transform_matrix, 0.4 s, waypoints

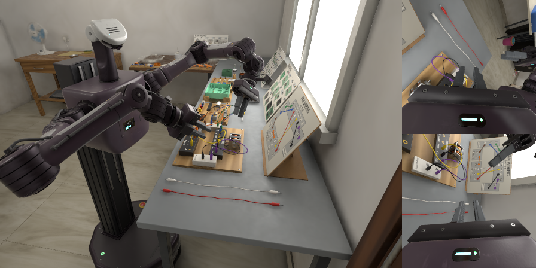R 464 -30 253, 52 61 -60, 56 29 78, 21. L 537 153 258, -8 -65 -75, -51 -62 59, 21. Base. Camera 730 -681 657, -34 79 -50, 92 39 -1
right matrix: -0.644 0.560 0.522 0.464 0.741 0.286 0.607 -0.030 0.191 0.778 -0.599 0.253; gripper: 0.021
left matrix: 0.856 -0.511 -0.078 0.537 -0.431 -0.623 -0.653 0.153 0.285 0.592 -0.754 0.258; gripper: 0.021
base: 0.000 0.000 0.000

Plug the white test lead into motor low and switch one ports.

right matrix: -0.807 0.190 0.559 0.560 0.559 0.551 0.620 -0.075 -0.190 0.813 -0.551 0.239
left matrix: 0.942 -0.262 -0.209 0.442 -0.335 -0.716 -0.612 0.117 0.011 0.647 -0.762 0.252
